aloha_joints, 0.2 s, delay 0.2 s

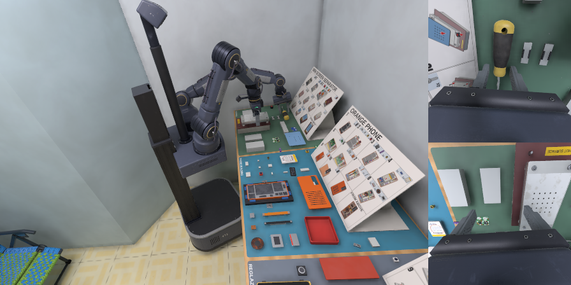R joints -16 25 1 116 -27 48 58, 389 -128 121, 1 0 -100, 36 93 1, 97. L joints -24 77 -15 41 -3 60 84, 665 -23 27, 14 -7 -99, -88 45 -16, 41. Torso joints 497. Base. Camera -142 -1081 766, 21 79 -57, 91 -37 -19
[-0.419, 1.352, -0.267, 0.723, -0.055, 1.039, 1.461, 0.37, -0.286, 0.434, 0.024, 2.020, -0.468, 0.844, 1.018, 0.88, 0.497, 0.000, 0.000, 0.000]

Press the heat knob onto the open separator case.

[-0.401, 1.236, -0.244, 0.778, -0.078, 1.118, 1.302, 0.37, -0.042, 0.503, 0.092, 1.898, -0.522, 0.856, 0.376, 0.88, 0.497, 0.000, 0.000, 0.000]
